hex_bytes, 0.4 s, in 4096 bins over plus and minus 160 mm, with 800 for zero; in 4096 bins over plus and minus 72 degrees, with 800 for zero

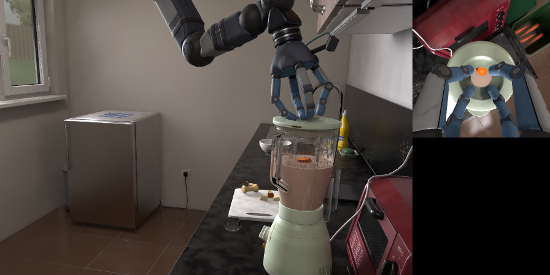R 213 100 774, 24 94 -25, -97 24 -1, 41, tips 0 -29 147, 29 0 146, 0 29 146, -29 0 146. Base. Camera 1271, 0 20 98, 100 -1 0

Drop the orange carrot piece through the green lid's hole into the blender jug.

72586D63D80D80280394480078D80388680080180A86F8007987FA7FB800800800
